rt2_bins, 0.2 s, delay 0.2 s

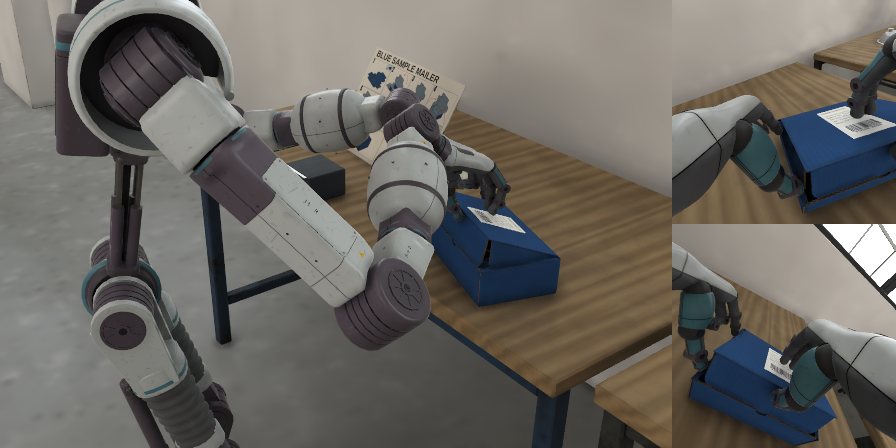R 643 26 954, 17 0 -99, 99 1 17, 50, tips 21 23 153, 30 93 154, 6 93 155. L 680 166 900, 1 -41 -91, -100 -1 0, 61, tips 23 -2 154, 21 -113 155, 9 -54 90. Base. Camera -28 -1406 1741, 22 86 -47, 97 -26 -2

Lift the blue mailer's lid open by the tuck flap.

0 132 129 134 128 143 128 179 128 128 128 128 128 128 128 128 128 128 128 128 128 128 128 120 128 128 128 128 128 128 128 128 128 128 128 128
